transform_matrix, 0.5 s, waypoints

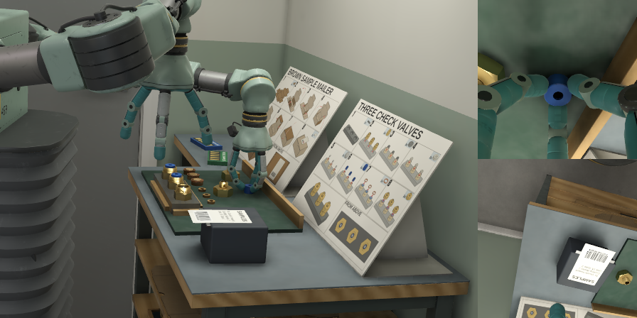R 403 -135 256, 0 0 -100, 0 100 0, 142, tips 0 -82 147, 71 41 147, -71 41 147. L 575 405 30, 0 0 -100, 44 90 0, 19, tips 0 19 146, 15 -9 146, -14 -8 146. Base. Camera 502 -1451 572, 2 97 -25, 100 0 7
right matrix: -1.000 0.003 -0.003 0.403 0.003 1.000 -0.001 -0.135 0.003 -0.001 -1.000 0.256; gripper: 0.142; thumb: 0.000 -0.082 0.147; index: 0.071 0.041 0.147; middle: -0.071 0.041 0.147
left matrix: -0.900 0.437 0.005 0.575 0.436 0.900 -0.004 0.405 -0.006 -0.002 -1.000 0.030; gripper: 0.019; thumb: 0.000 0.019 0.146; index: 0.015 -0.009 0.146; middle: -0.014 -0.008 0.146
base: 0.000 0.000 0.000

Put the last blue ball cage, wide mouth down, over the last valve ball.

right matrix: -1.000 0.003 -0.002 0.403 0.003 1.000 0.000 -0.135 0.002 0.000 -1.000 0.256
left matrix: -0.900 0.436 0.005 0.565 0.436 0.900 -0.004 0.394 -0.006 -0.001 -1.000 0.064; gripper: 0.004; thumb: 0.000 0.011 0.143; index: 0.005 -0.003 0.141; middle: -0.004 -0.002 0.141
